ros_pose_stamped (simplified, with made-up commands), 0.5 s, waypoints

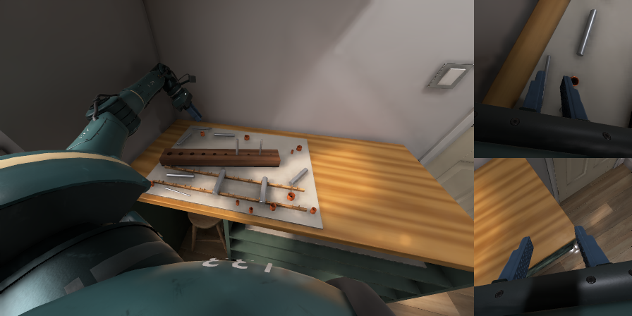R 471 -351 233, 64 -1 -77, 0 -100 1, 60. L 538 562 77, 32 -43 -85, -79 -61 1, 23. Base. Head 35 42. Camera 98 48 417, 61 42 -67, 57 -82 0
right_pose: {position: {x: 0.4714, y: -0.3509, z: 0.2329}, orientation: {x: 0.941, y: 0.000, z: 0.340, w: 0.003}}
right_gripper: {position: 0.0596}
left_pose: {position: {x: 0.5382, y: 0.5616, z: 0.0767}, orientation: {x: 0.863, y: -0.422, z: 0.248, w: 0.126}}
left_gripper: {position: 0.0230}
base: {forward: 0.0000, left: 0.0000, turn_left: 0.000}
head: {pan: 0.603, tilt: 0.733}

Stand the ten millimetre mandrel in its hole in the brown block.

right_pose: {position: {x: 0.4712, y: -0.3511, z: 0.2329}, orientation: {x: 0.941, y: 0.000, z: 0.340, w: 0.003}}
left_pose: {position: {x: 0.5444, y: 0.5643, z: 0.0744}, orientation: {x: 0.858, y: -0.419, z: 0.267, w: 0.133}}
